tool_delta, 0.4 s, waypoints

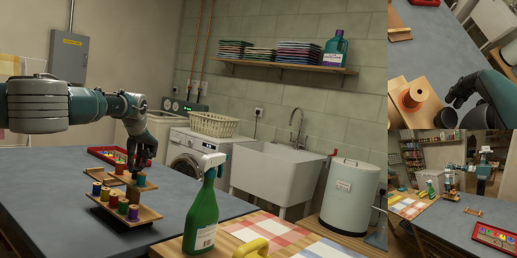R -138 288 985, 0 100 0, 31 0 95, 38, tips 15 21 124, 24 73 126, 6 73 125, -10 41 66, -21 40 59. Base. Camera 454, 2 15 99, 99 -15 0

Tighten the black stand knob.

R498500500501500410501t500500500i500500500m500500500r500499500l500499501 B500500500
